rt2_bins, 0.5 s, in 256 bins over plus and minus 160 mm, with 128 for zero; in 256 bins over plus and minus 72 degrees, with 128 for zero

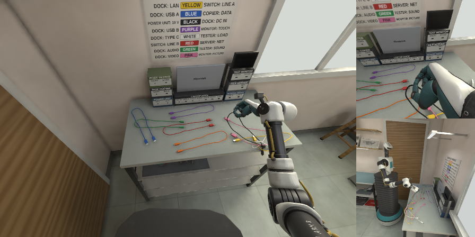R 598 -277 989, 14 61 -78, 97 -22 0, 0, tips 17 40 107, 19 51 109, 7 45 63, -10 43 56, -22 42 51. Base. Head 1 46. Camera 78 -3 1499, 68 2 -73, 2 -100 0

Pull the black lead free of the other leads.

0 125 162 73 122 129 138 255 128 128 128 128 128 128 128 128 128 128 128 128 128 128 128 128 128 128 128 128
